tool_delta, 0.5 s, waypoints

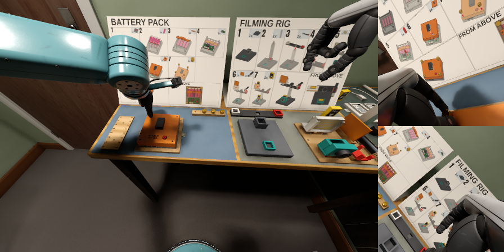R 280 124 275, 0 100 0, -15 0 99, 16, tips 15 25 125, 15 69 126, 6 43 74. L -137 290 320, 0 100 0, 45 0 -89, 3, tips 17 -33 124, 16 -58 126, 6 -44 66. Base. Head -9 49. Camera 341, 0 75 66, 100 0 0

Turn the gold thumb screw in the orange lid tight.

R500500500500500500501t500499500i500500500m500500500 L501501500500500619497t498488496i502514495m500500497 B500500500 E495498
